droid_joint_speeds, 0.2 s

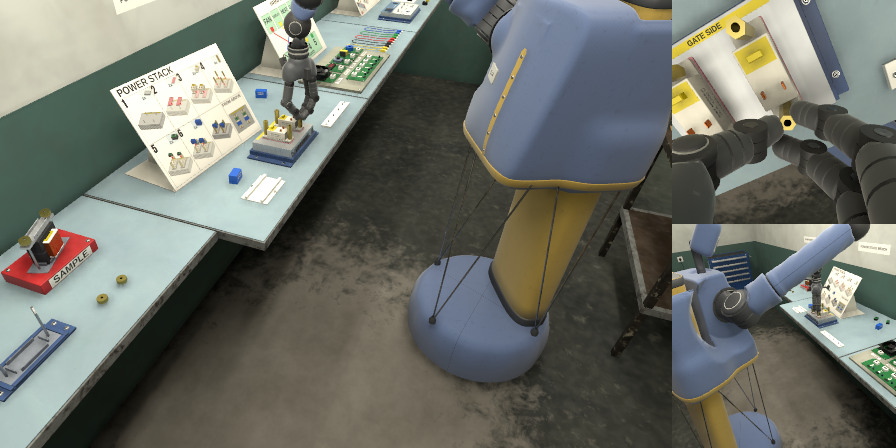R joints 125 32 -125 114 -65 21 -46, 701 -162 927, -1 0 -100, -83 -55 0, 0, tips 0 -11 176, 15 14 179, -15 1 174. Torso joints 562. Base. Camera 751 1184 1579, -10 -77 -63, -99 11 3

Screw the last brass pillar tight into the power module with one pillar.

[-0.12, 0.05, 0.18, -0.04, -0.16, -0.05, 1.74, 1.00, 0.000, 0.000, 0.000, 0.000, 0.000, 0.000, 0.000, 0.000, 0.000, 0.001, 0.000, 0.000, 0.00]
